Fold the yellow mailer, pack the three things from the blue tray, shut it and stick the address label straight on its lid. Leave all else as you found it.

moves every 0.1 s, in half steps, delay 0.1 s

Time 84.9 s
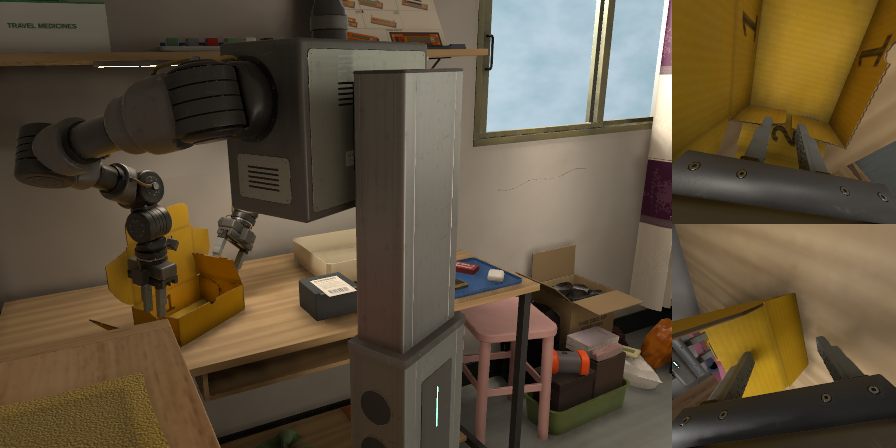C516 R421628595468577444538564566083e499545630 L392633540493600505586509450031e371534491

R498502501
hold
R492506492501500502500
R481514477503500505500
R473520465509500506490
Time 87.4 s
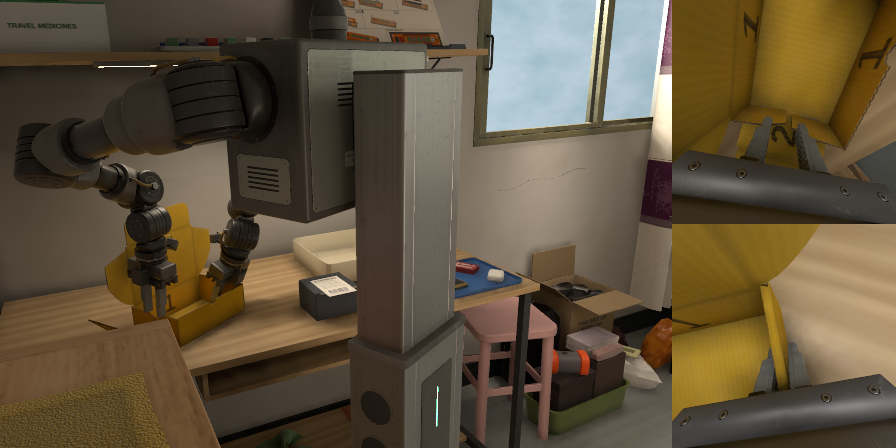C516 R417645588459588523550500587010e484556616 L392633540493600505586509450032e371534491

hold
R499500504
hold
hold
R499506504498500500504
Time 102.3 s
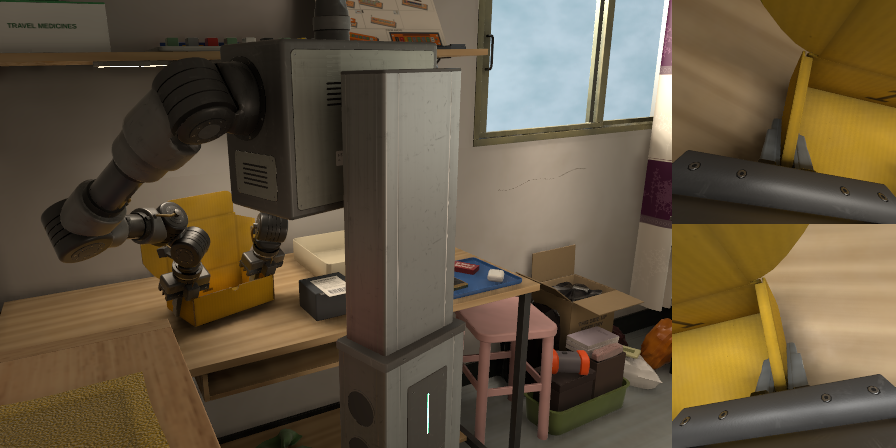C516 R444644604471589535577501564009e513558617 L401644568471589534577500564009e380568496

L497500495
R497500497
R498500500 L499500498500500500500
hold
L502498500
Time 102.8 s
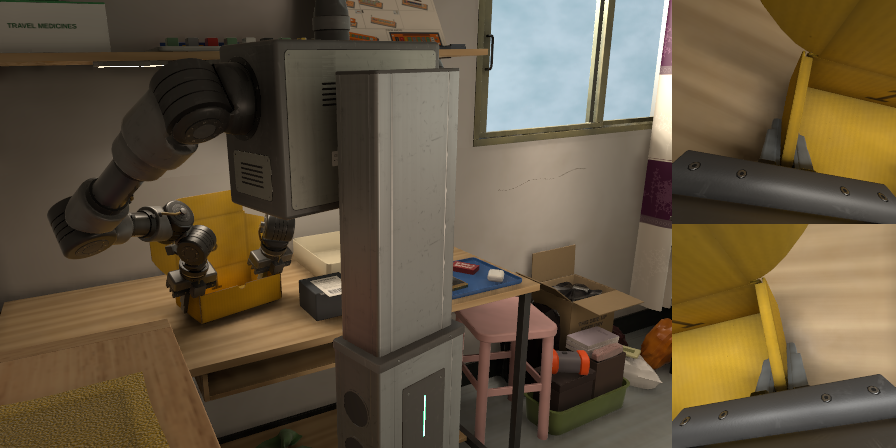C516 R446644605471589535578500562009e513558617 L402644569472589535578500563009e379568497

hold
hold
R500508500500500500490 L500508500500500500490
R500516500 L500516500
R502518500 L500518500
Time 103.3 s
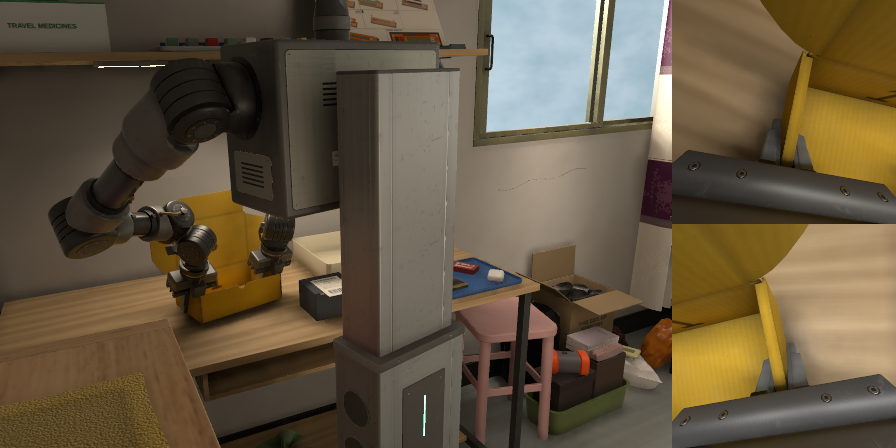C516 R446645605471589535578501562009e514559617 L402645569472589535578500563009e380568497

R500512498500500500516 L500512500500500500516
R501500496502500500500 L500502500502500500500
R503490495504500501527 L502492500503500503500
R503488497502498500500 L502486499502500500500
R502480499498498500500 L505478497495500497500
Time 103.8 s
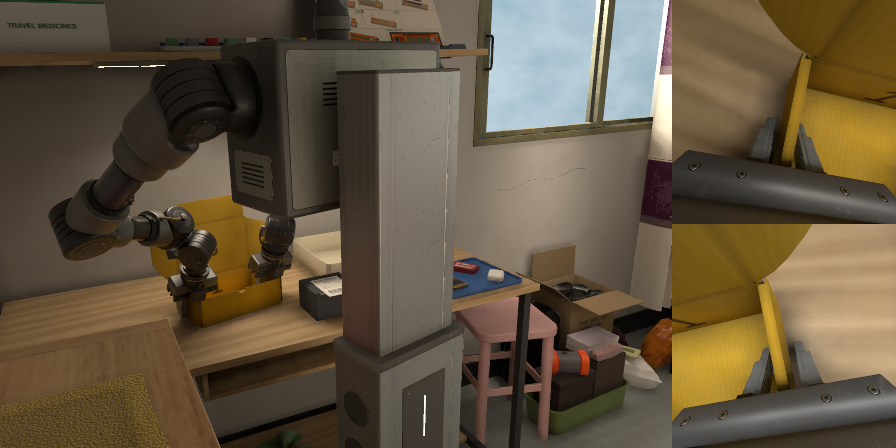C516 R446646604471589536578500563036e514559617 L402646569471589536578500563025e380569496

R505460495494500499500 L506456493486500489500e504488526
R508440492492498500513 L511432490479502483500e495460548
R515420489487496501500 L507410487474506480500e474412566
R525408489485494505524 L504402482472512479504e454372563
R553422494483496510500 L493418478483532484500e440376519
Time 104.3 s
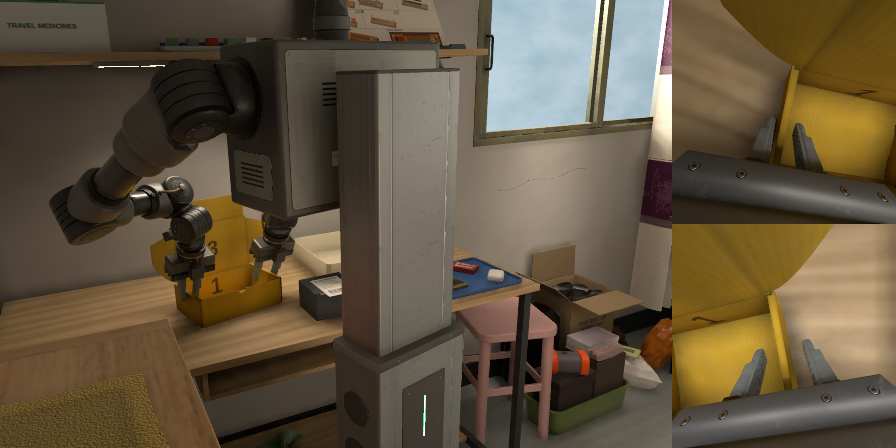C516 R449631602469591528576506564056e518551623 L404630567485596523580499560025e374552507

R583446497482496514519 L481444475498552489507e434404466
R613474498482498514500 L473468473512572493500e433446417
R633496500482500514500 L471482473524582493503e441480384
R647508505485502513500 L469488472528588494500
R648510508488502509500 L469488472530588495500
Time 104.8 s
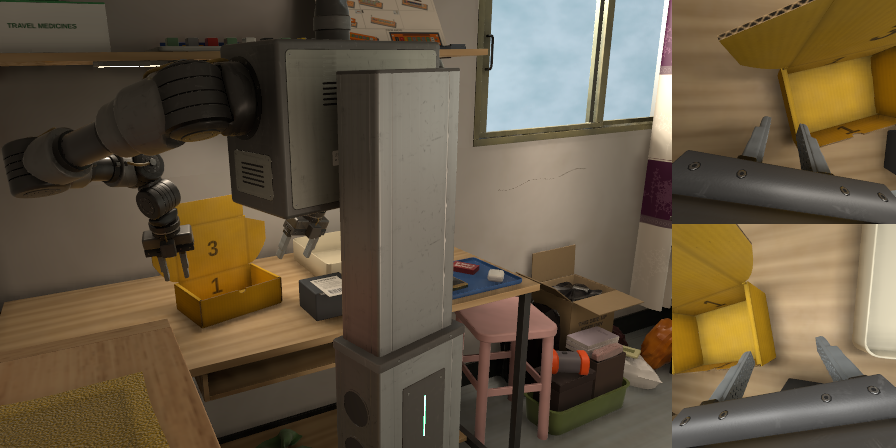C516 R476622602458590514573525563082e562548628 L399619560507595531599491506035e359539486

R650512510491504504500 L468488472532588495500
R652514511492506500500 L466488471532586495500
R649514512493506496500 L463486481535578492500
R650512516492506490500 L460484495539566482503e494488466
R652512519491506484500 L451478526547544468500
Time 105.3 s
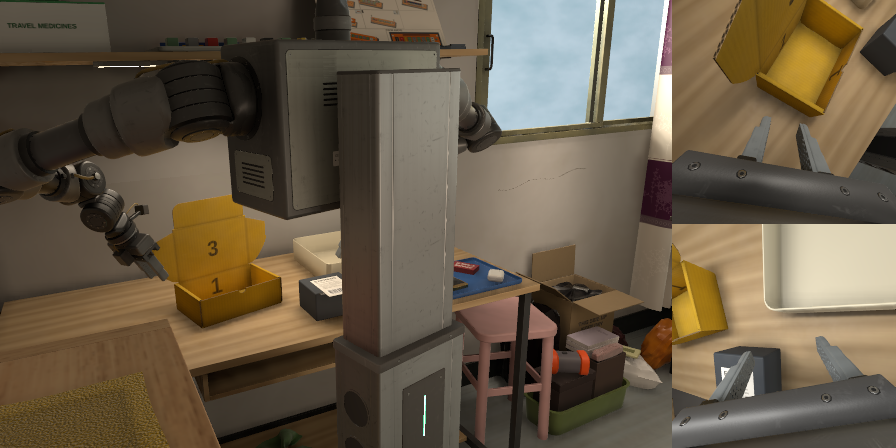C516 R520625606459591508577529557082e604534615 L389615554545579541571497429035e355536468

R649514520490506479500 L444472555550522452500
R649516522492506473500 L442472571548508445500
R648516524491506467500 L447472578543502446500
R643520523492506463500 L464478566530500458500
R628526524494506464500 L483488547518498473500
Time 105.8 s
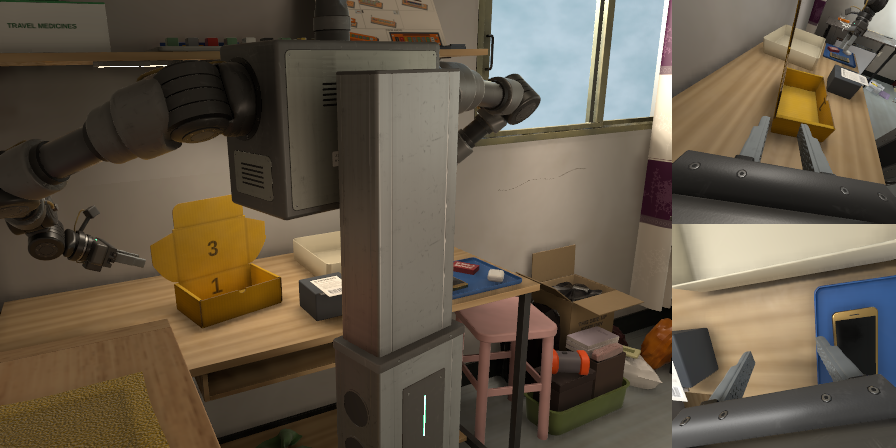C516 R556629611481598503584515551082e617518606 L375608569573536558562499422038e361546484

R601536517495504470500 L494494525509498486500
R568542510497502479500
R534538504498502489500 L498500500
R512530501
R502516500500500498500
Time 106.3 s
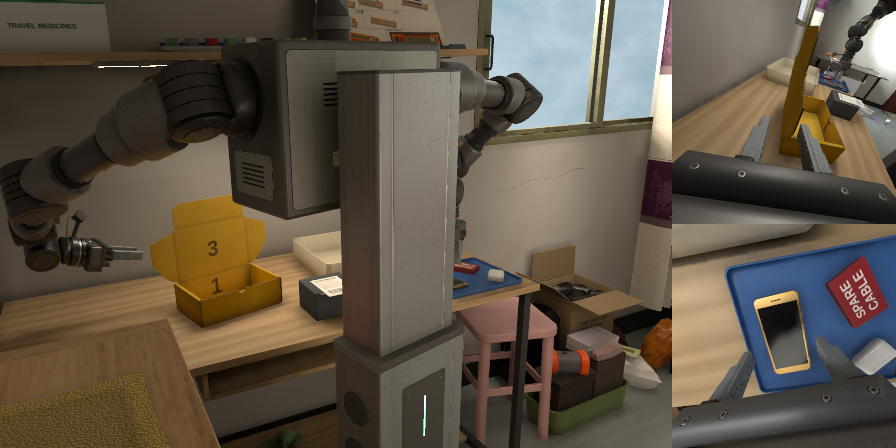C516 R576638615500600500587500549082e616521607 L374607574576525560562498422038e364549489

hold
R498500500
hold
hold
hold
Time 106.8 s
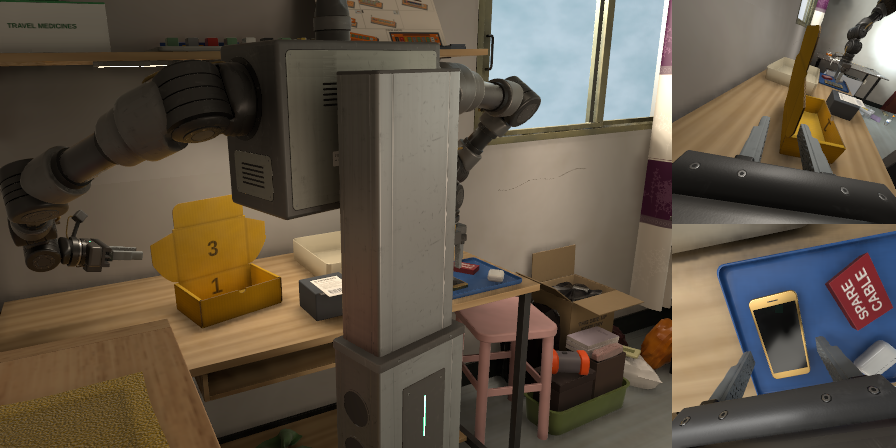C516 R576639615500600500587500549082e615522608 L374607574576526560562498422038e364549489

hold
R500498500
hold
R500498498
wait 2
R500510500
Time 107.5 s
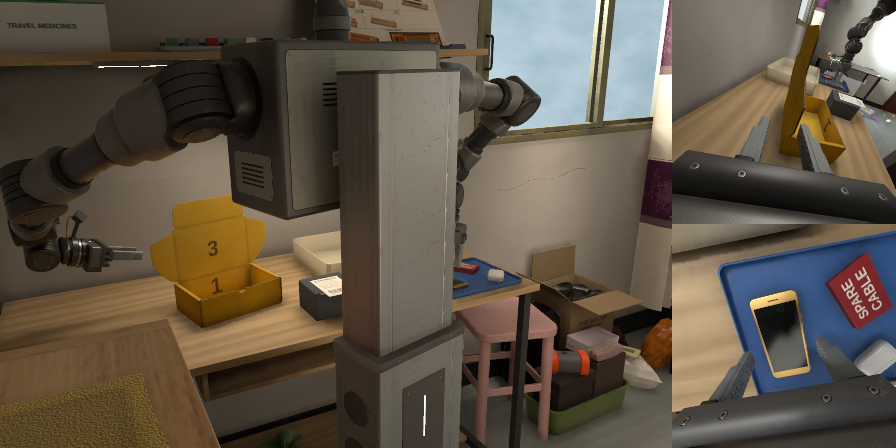C516 R576639614500600500587500549082e615522607 L374607574576526560562498422038e364549489

R500520500
R500526500
R500528500
R498526500
R500520500
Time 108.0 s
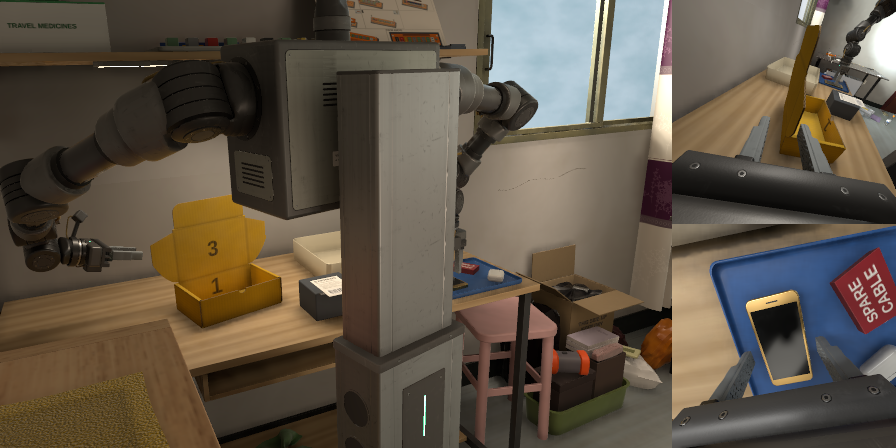C516 R575645615500600500587500549082e613526609 L374607574576526560562498422038e364549489

R500510500
R500504500
R500502500
hold
hold
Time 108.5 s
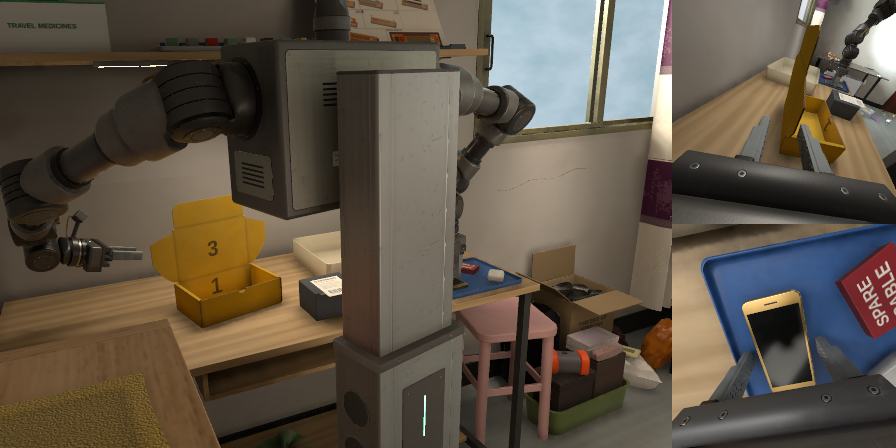C516 R575647615500600500587500549082e613528609 L374607574576526560562498422038e364549489

R500500500500498500496
hold
R500500500500500500500
R500500500500500500496
hold
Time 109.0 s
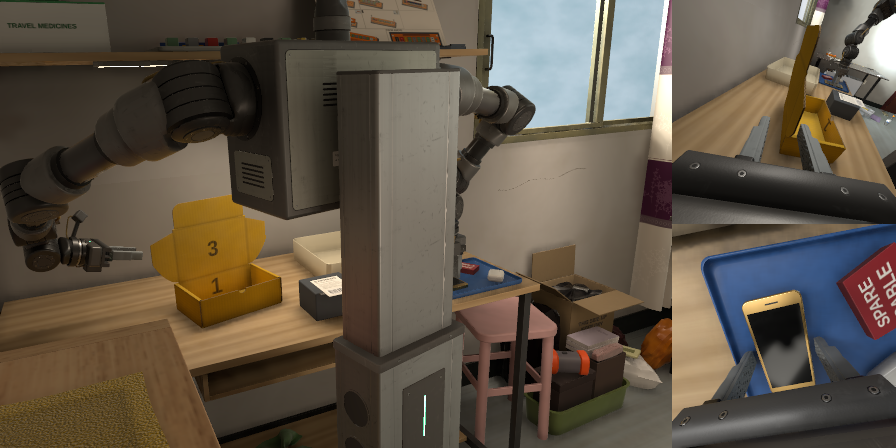C516 R575647615500600500587500549074e613528609 L374607574576526560562498422038e364549489

R500498500500500500496
hold
R500500500500500500496
hold
R500500500500500500496
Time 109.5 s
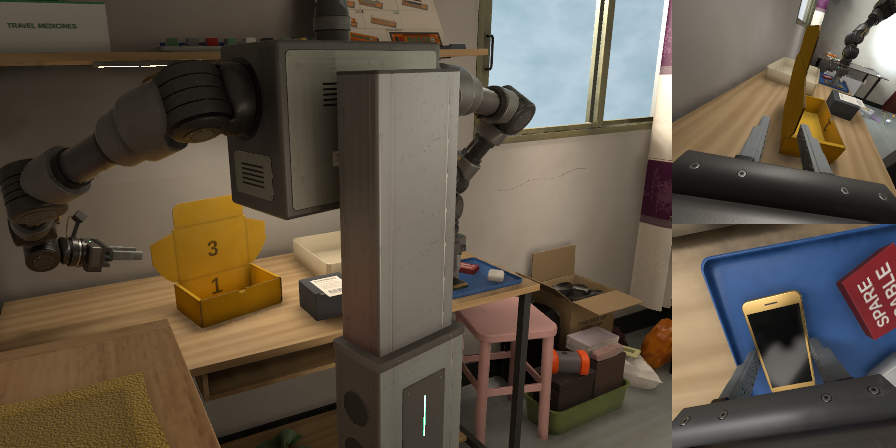C516 R575647615500600500587500549066e613528609 L374607574576526560562498422038e364549489

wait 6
R500492500
R498482500
R494466499501498502500
R484452496503496505500
R458444494506488510500
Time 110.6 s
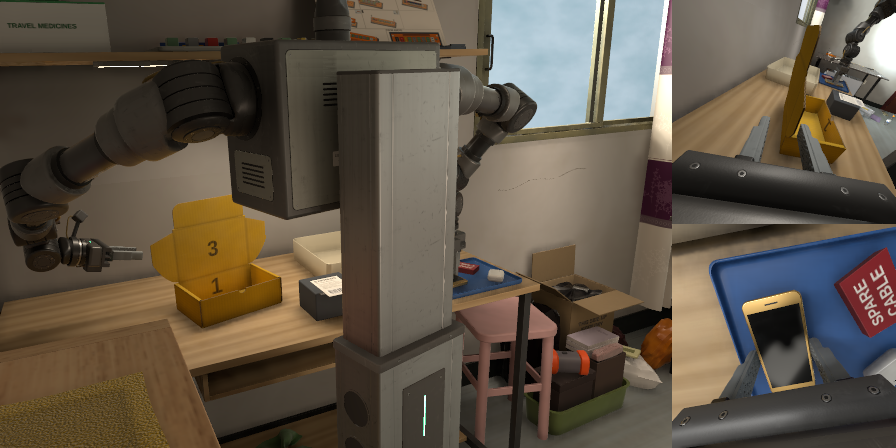C516 R575642615499600501586500550066e615523608 L374607574576526560562498422038e364549489

R428446491509478516500
R396460486513468524500
R372472485514460528500
R361480480511454525500e467534527
R363480479508452520500
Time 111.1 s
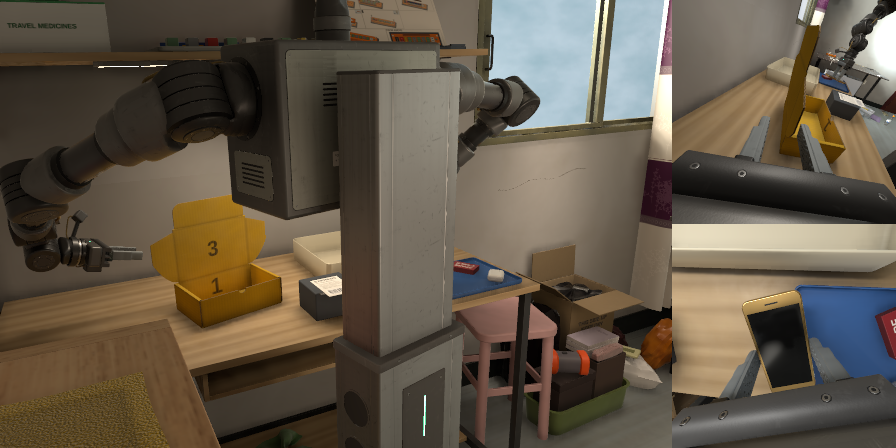C516 R550631611480598507569509572066e612525610 L374607574576526560562498422038e364549489

R361480478503448513500
R366482477499446504500
R364480483500442500500
R364480485500440500500e367544561
R365482487500436498500e355532557
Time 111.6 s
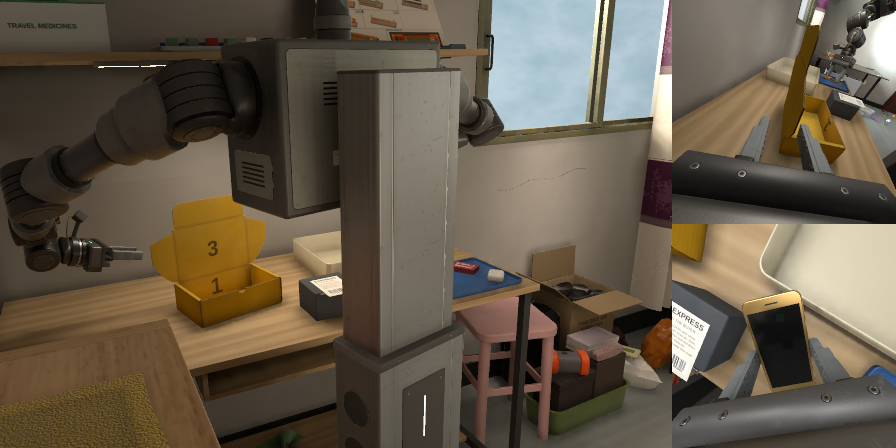C516 R513626605471596496524512596066e586539624 L374607574576526560563498422038e364549489

R366482492505432497500e341518549
R367484496510430494500
R369488496515428489500
R372492493517434488500e307476510
R374494485517442488500e308454496
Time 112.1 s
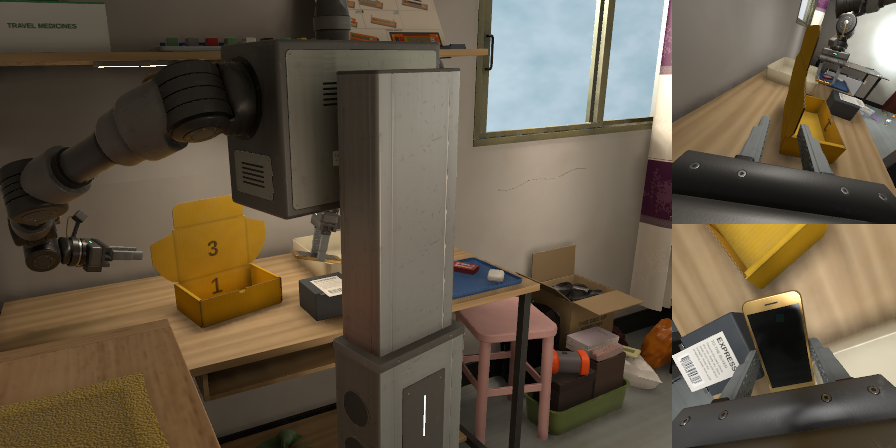C516 R478623603483598487462506592066e539540632 L374607574576526560563498422038e364549489

R382496470514458491500e327460476
R386502453511472496500e351480459
R393506438506486499500
R399508429
R408510429
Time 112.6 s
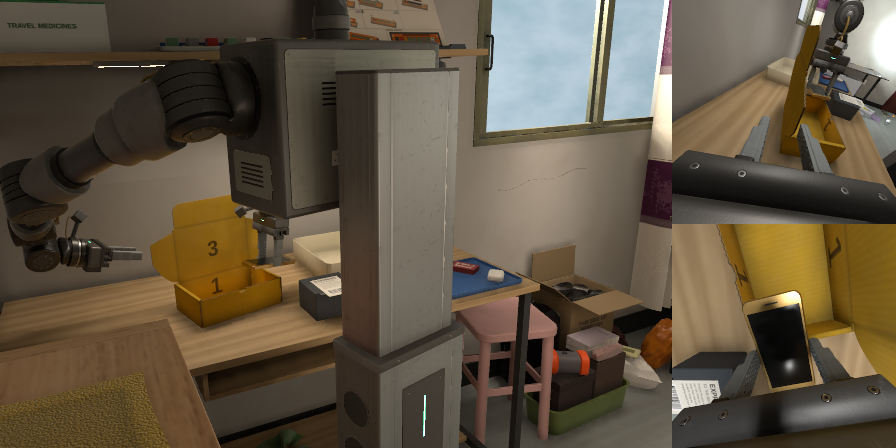C516 R447624592492599493437500578066e501536621 L374607574576526560563498422038e364549489

R418508438
R437504453
R462502471
R485502486
R497500497
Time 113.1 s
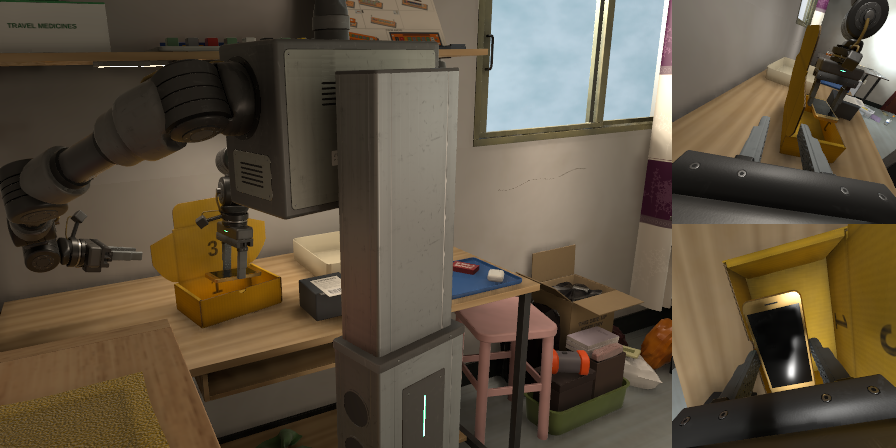C516 R430626579492599494437500578066e487538610 L374607574576525560562498422038e364549489

hold
hold
R500514500
R498530500502500499500
R498544500505500495500
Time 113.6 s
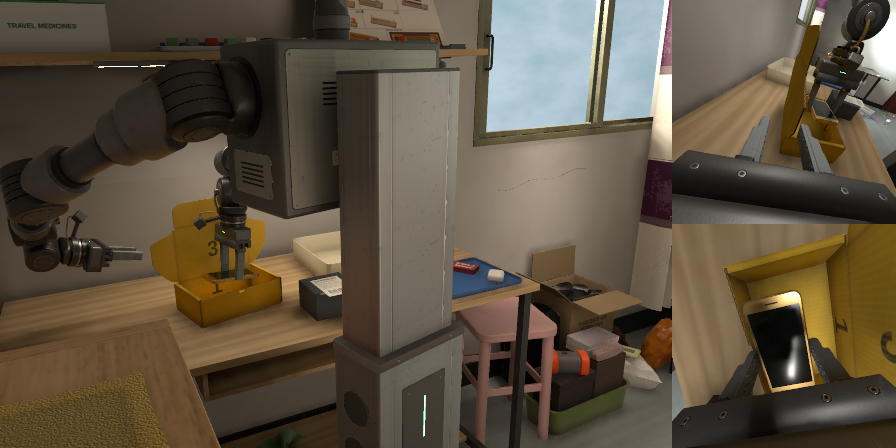C516 R430628579492599494437500578066e486540609 L374607574576526560562498422038e364549489

R497552503506500491500
R497556503506500491500
R497554503508500492500
R500548500
R500536500502500499500
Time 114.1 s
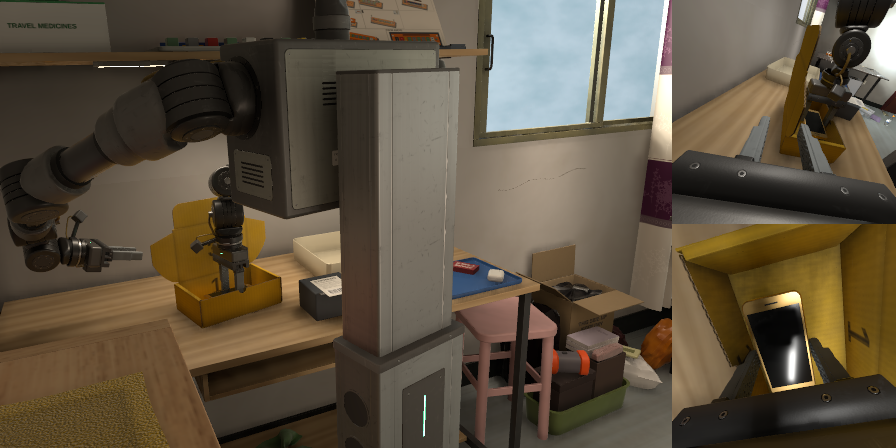C516 R429643580500600500437500578066e480547599 L374607574576526560563498422038e364549489

R502526500
R501516502
R500510500
R500504498
R500502498
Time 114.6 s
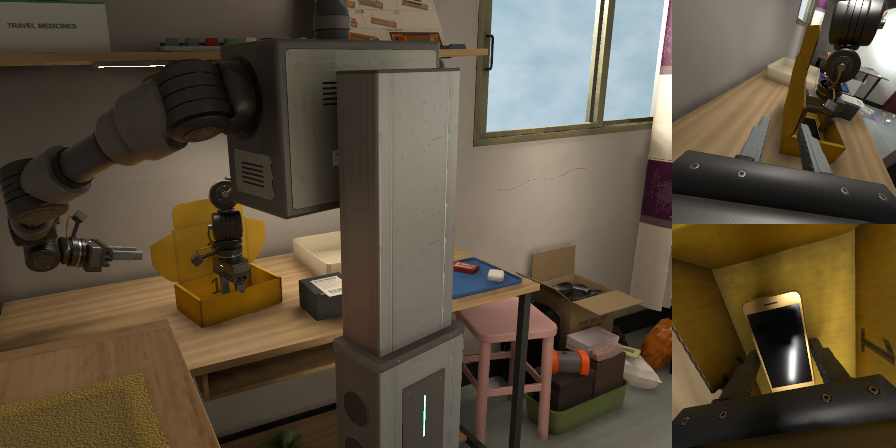C516 R429648580500600500437500578066e480549597 L374607574576526560562498422038e364549489

hold
hold
R500500500
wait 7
R500500500500500500510
R500500500500500500509
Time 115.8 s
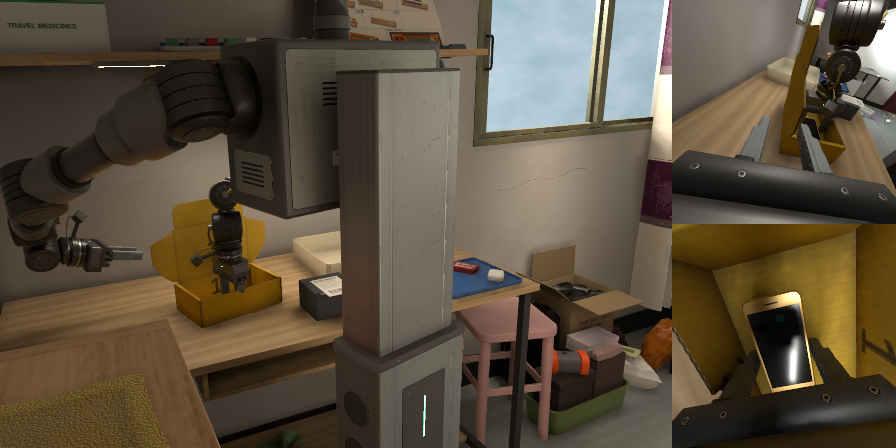C516 R429648580500600500437500578066e480549597 L374607574576526560562498422038e364549489

hold
hold
R500498498
R502490499
R502476500
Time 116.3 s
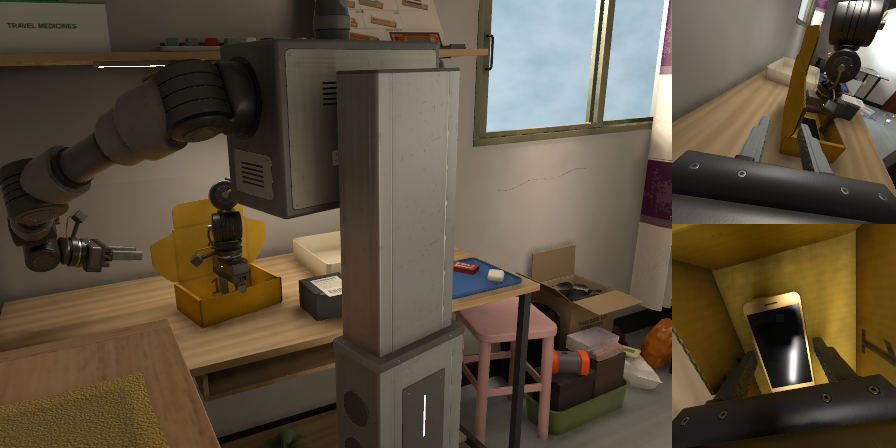C516 R429647580500600500437500578075e480549597 L374607574576526560562498422038e364549489

R502452499497500503500
R507426496494500507500
R520408494491504510500e538454564
R538406496491508512500e552440576
R565424503489516514500e579458582
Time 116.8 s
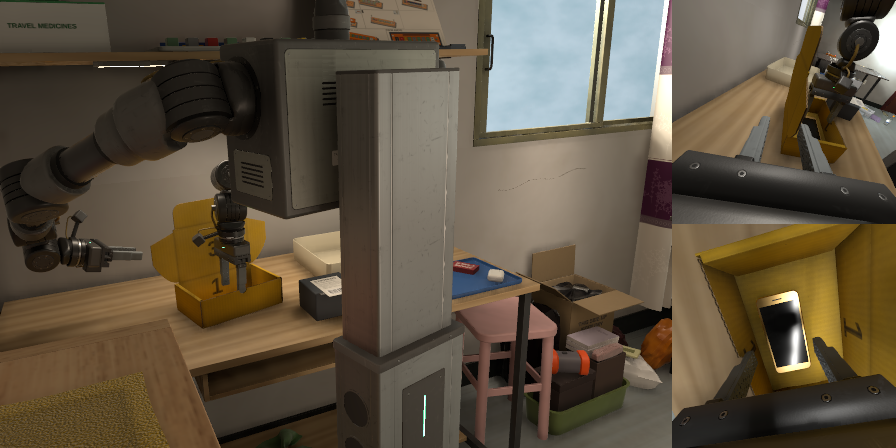C516 R432630579493600496439499579075e488538611 L374607574576525560562498422038e364549489

R594452510486526515500e614488584
R621476518486534517500
R634494523486538517500
R643502523486540517500
R642504525490538518500
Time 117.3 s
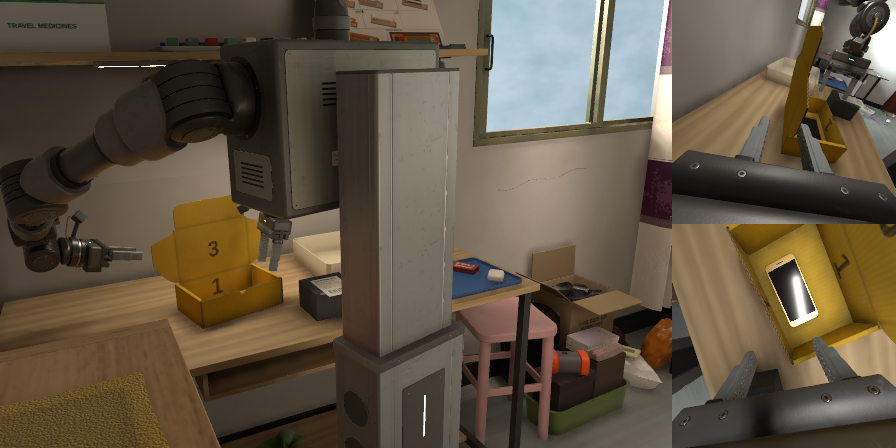C516 R460621583476596489462501593075e527541630 L374607574576526560562498422038e364549489

R644504527492536515500
R642506527495534513500
R639508528497534514500
R643510531499534514500
R643510531501530513500
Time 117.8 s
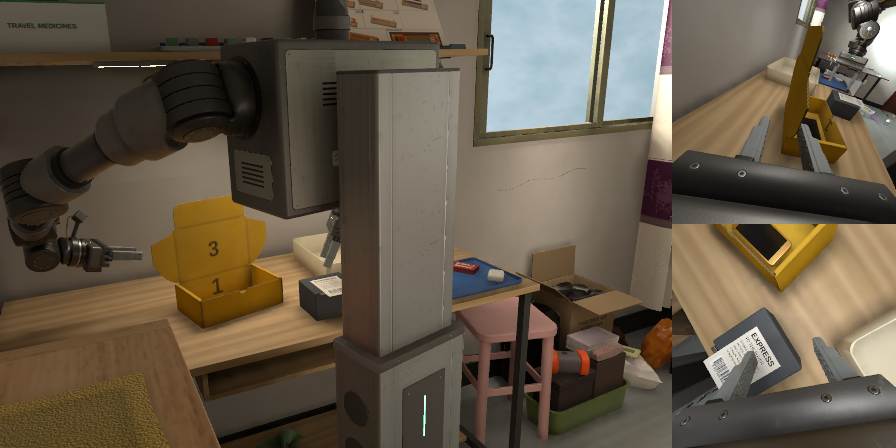C516 R498622591460591495494503600075e584541624 L374607574576526560562498422038e364549489

R642510533502528509500
R640510535503526507500
R642510535503522503500
R642510535504518501500
R646512534504518499500
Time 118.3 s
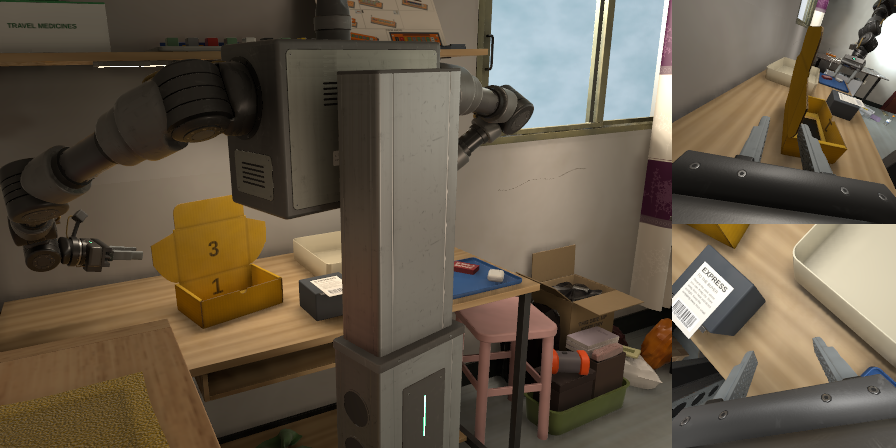C516 R536625600455589507517501598075e618520606 L374607574576526560562498422038e364549489

R644512534502516499500
R642510533501514496500
R639510530499510494500
R637510530498508491500e516460477
R635510529496508489500
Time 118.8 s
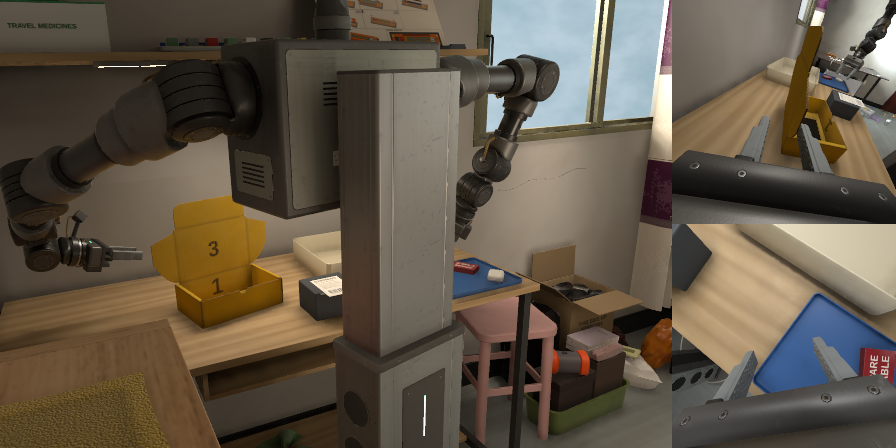C516 R574628609460591513529499596075e624504598 L374607574576526560562498422038e364549489

R635510529496506489500
R629516526494504488500
R615522525494504488500
R586532518496504491500
R555538513499502494500
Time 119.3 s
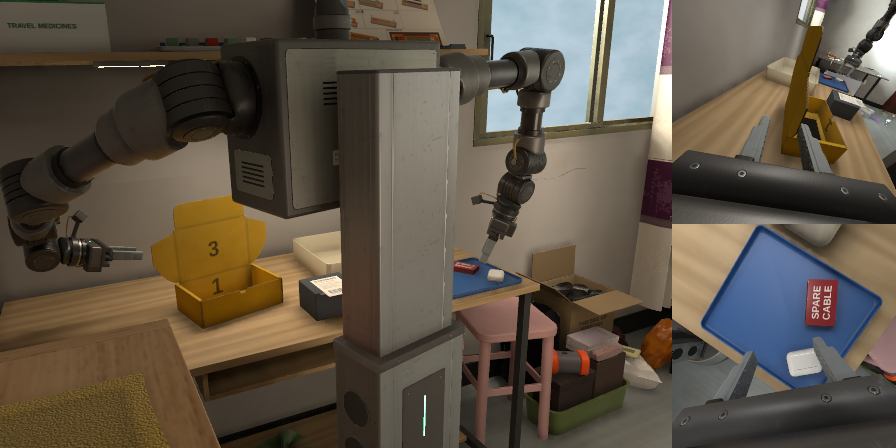C516 R608632616469595511534500594075e624504597 L374607574576526560562498422038e364549489

R527536506
R508528500
R500516500
hold
hold
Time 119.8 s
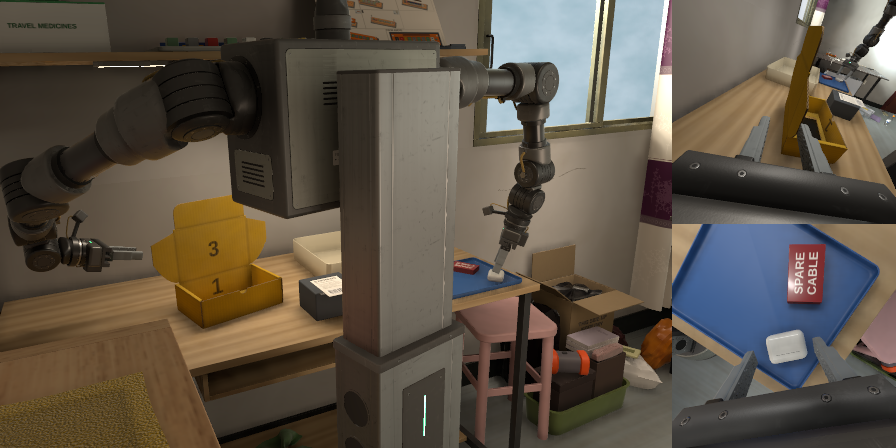C516 R613639617471595511534500594075e623511600 L374607574576526560562498422038e364549489

hold
R500508500
R502516500
R502522499
R500522498
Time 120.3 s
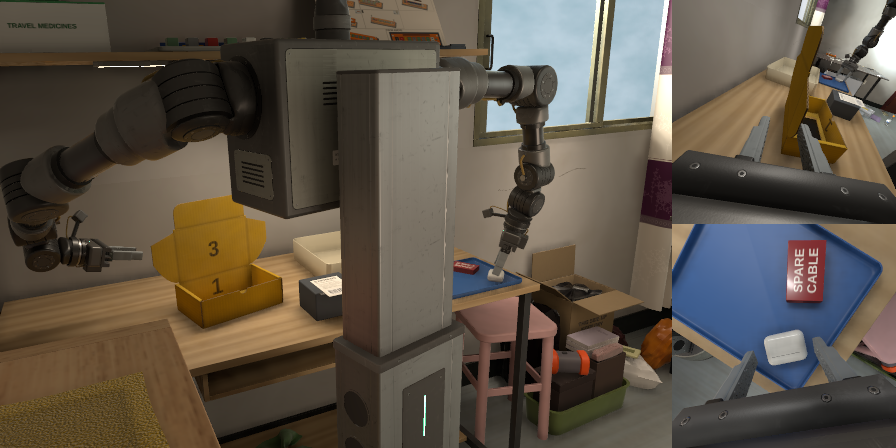C516 R613642617471595511534500594075e622514600 L374607574576526560562498422038e364549489

R498520500
R500516500
R500510500
R502504500
hold
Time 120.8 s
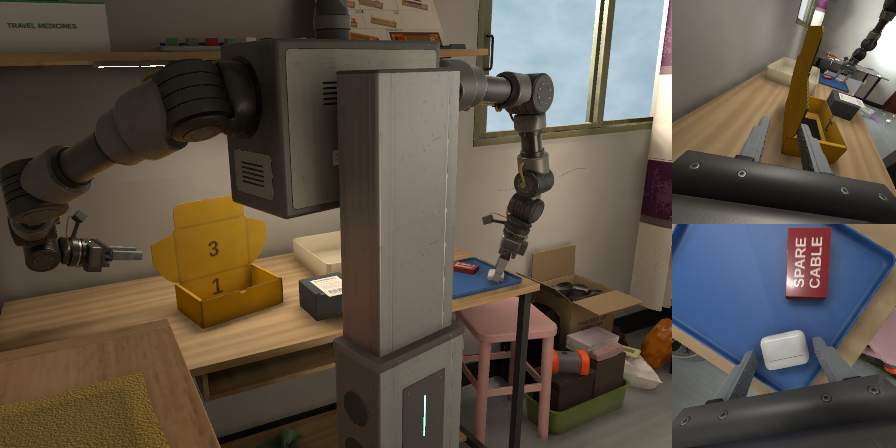C516 R613646617471595511534500594075e621517601 L374607574576526560562498422038e364549489

hold
R498500500500500500497
hold
hold
R500500500500500500497
hold
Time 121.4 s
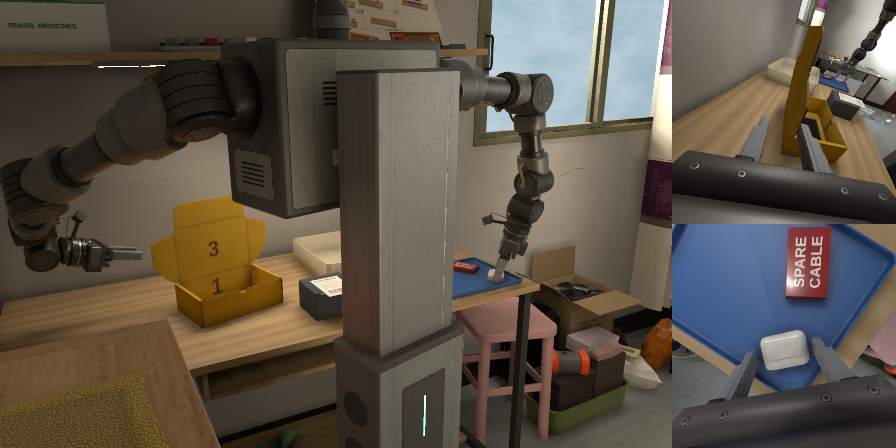C516 R613646617471595511534500594069e621517601 L374607574576526560562498422038e364549489

R500500500500500500497
hold
R500500500500500500497
hold
R500500498500500500497
